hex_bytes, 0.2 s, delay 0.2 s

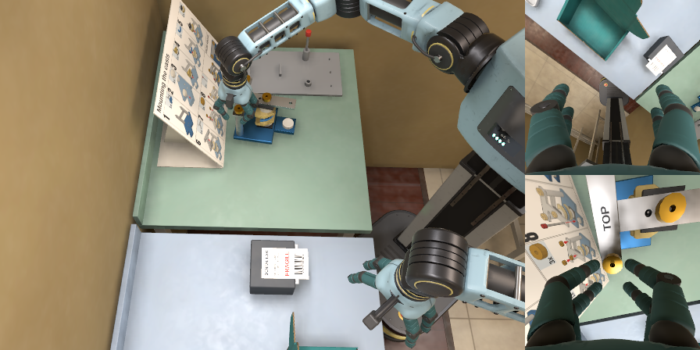R -50 996 721, 0 100 0, 96 0 -28, 32, tips 18 -24 131, 19 24 131, -19 23 131, -19 -23 131. L 227 754 164, 0 100 0, -63 0 78, 112, tips 19 66 131, 19 -66 131, -19 -66 131, -19 66 131. Camera 1139, 2 88 47, 100 -2 0

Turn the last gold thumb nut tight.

8188788008007F928CB72800800800800800800800800800800800800800800800800800800000800800800800800800800800800800800800
